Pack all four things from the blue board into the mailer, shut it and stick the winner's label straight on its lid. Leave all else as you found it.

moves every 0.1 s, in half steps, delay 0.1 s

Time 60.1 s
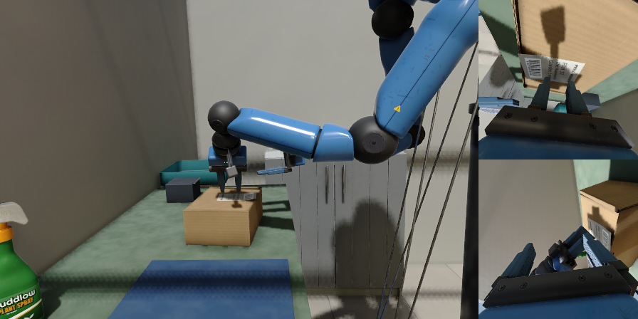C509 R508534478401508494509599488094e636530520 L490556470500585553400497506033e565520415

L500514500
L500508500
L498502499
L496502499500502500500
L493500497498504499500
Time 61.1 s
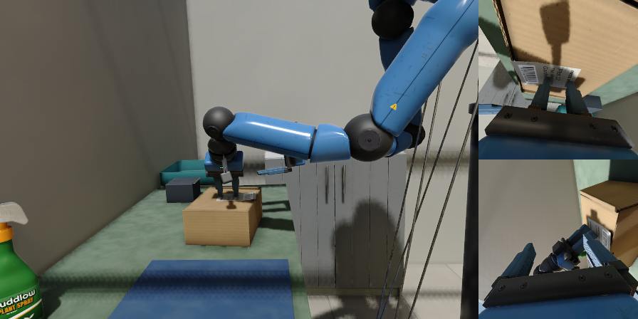C509 R508534478401508494509599488094e636530520 L488558469503585553400497509033e562519416

L497502500500500500500
hold
R498502499500500500460 L500500500
R501508493502502497460 L500496500
R504516485503504493460 L500490497
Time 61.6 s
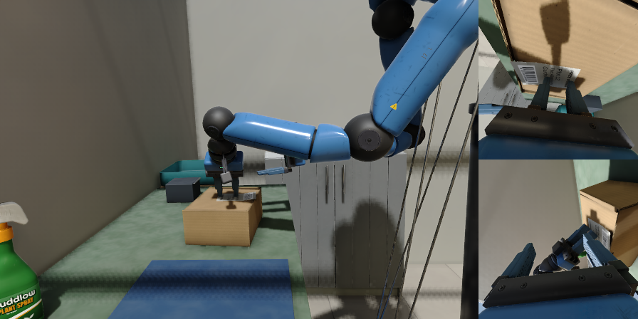C509 R508534478401509494509599488094e636530520 L488558469502585553400497510033e562519415

R507528472505508484500 L502484488500502500500
R510540462509512476500 L503484480500504500500
R512548456511514473460 L505490468500506500500
R511550455510514472460 L507496459500508500500
R507550457507512475468 L505500455500508500500
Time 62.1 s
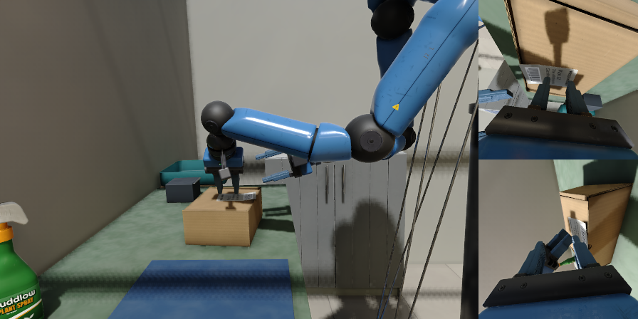C509 R510544469404527505527596493047e628531519 L489555464504585553401497513033e562519414

R500546464506512479500 L505502455500508500500
R494544472504512485500 L507504459500508500500
R489540481500510490500 L506506467500506500500
R486530489499508494500 L505512478500504500500
R483520492498506496500 L502516488
